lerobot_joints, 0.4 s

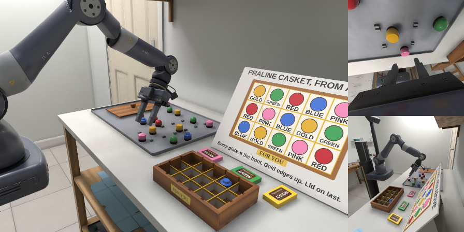R joints 6 57 62 -10 96 -14, 499 -86 77, -57 -10 -81, 17 -99 0, 45. Torso joints 426. Base. Camera 9 -754 393, 65 68 -34, 72 -69 1
{"j1.pos": 6.4, "j2.pos": 56.8, "j3.pos": 61.6, "j4.pos": -9.5, "j5.pos": 96.1, "j6.pos": -14.2, "grip.pos": 41, "t1.pos": 425.6, "forward.pos": 0.0, "left.pos": 0.0, "turn_left.pos": 0.0}

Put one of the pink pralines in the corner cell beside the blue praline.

{"j1.pos": 6.7, "j2.pos": 57.4, "j3.pos": 63.0, "j4.pos": -9.6, "j5.pos": 94.0, "j6.pos": -14.2, "grip.pos": 34, "t1.pos": 425.6, "forward.pos": 0.1, "left.pos": 0.2, "turn_left.pos": 0.0}
